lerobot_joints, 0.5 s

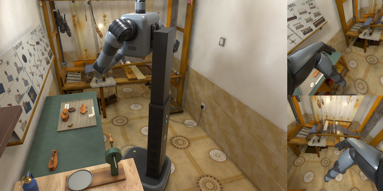R joints -38 35 17 131 12 -66 87, 373 -513 364, 39 16 -90, 30 -95 -4, 96, tips 17 -13 122, 29 106 123, 6 107 125, -18 107 121. L joints 36 0 -82 108 -3 -103 104, 337 -208 369, 0 -25 -97, -99 -10 2, 96, tips 17 13 122, 29 -106 123, 6 -107 125, -18 -107 121. Torso joints 910. Base. Camera -429 1198 872, 31 -83 -47, -93 -36 2
{"right_j1.pos": -38.0, "right_j2.pos": 34.6, "right_j3.pos": 17.2, "right_j4.pos": 131.3, "right_j5.pos": 11.9, "right_j6.pos": -66.1, "right_j7.pos": 87.5, "right_grip.pos": 100, "right_thumb_x.pos": 16.9, "right_thumb_y.pos": -12.7, "right_thumb_z.pos": 121.9, "right_index_x.pos": 29.1, "right_index_y.pos": 106.0, "right_index_z.pos": 123.5, "right_middle_x.pos": 5.6, "right_middle_y.pos": 107.0, "right_middle_z.pos": 124.6, "right_ring_x.pos": -18.0, "right_ring_y.pos": 106.8, "right_ring_z.pos": 121.1, "left_j1.pos": 35.9, "left_j2.pos": 0.1, "left_j3.pos": -82.0, "left_j4.pos": 107.7, "left_j5.pos": -3.4, "left_j6.pos": -102.7, "left_j7.pos": 104.5, "left_grip.pos": 100, "left_thumb_x.pos": 16.9, "left_thumb_y.pos": 12.6, "left_thumb_z.pos": 122.0, "left_index_x.pos": 29.1, "left_index_y.pos": -106.0, "left_index_z.pos": 123.5, "left_middle_x.pos": 5.6, "left_middle_y.pos": -106.9, "left_middle_z.pos": 124.6, "left_ring_x.pos": -18.0, "left_ring_y.pos": -107.0, "left_ring_z.pos": 121.0, "t1.pos": 910.0, "forward.pos": 0.0, "left.pos": 0.0, "turn_left.pos": 0.0}

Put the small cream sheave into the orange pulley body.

{"right_j1.pos": -38.1, "right_j2.pos": 34.6, "right_j3.pos": 17.2, "right_j4.pos": 131.4, "right_j5.pos": 11.8, "right_j6.pos": -66.1, "right_j7.pos": 87.5, "right_grip.pos": 100, "right_thumb_x.pos": 16.8, "right_thumb_y.pos": -12.7, "right_thumb_z.pos": 121.9, "right_index_x.pos": 29.1, "right_index_y.pos": 105.9, "right_index_z.pos": 123.5, "right_middle_x.pos": 5.6, "right_middle_y.pos": 107.0, "right_middle_z.pos": 124.6, "right_ring_x.pos": -18.0, "right_ring_y.pos": 106.8, "right_ring_z.pos": 121.1, "left_j1.pos": 35.9, "left_j2.pos": 0.2, "left_j3.pos": -82.0, "left_j4.pos": 107.8, "left_j5.pos": -3.5, "left_j6.pos": -102.7, "left_j7.pos": 104.5, "left_grip.pos": 100, "left_thumb_x.pos": 16.8, "left_thumb_y.pos": 12.6, "left_thumb_z.pos": 122.0, "left_index_x.pos": 29.1, "left_index_y.pos": -105.9, "left_index_z.pos": 123.5, "left_middle_x.pos": 5.6, "left_middle_y.pos": -106.9, "left_middle_z.pos": 124.6, "left_ring_x.pos": -18.0, "left_ring_y.pos": -107.0, "left_ring_z.pos": 121.0, "t1.pos": 910.0, "forward.pos": 10.8, "left.pos": 1.7, "turn_left.pos": 18.6}
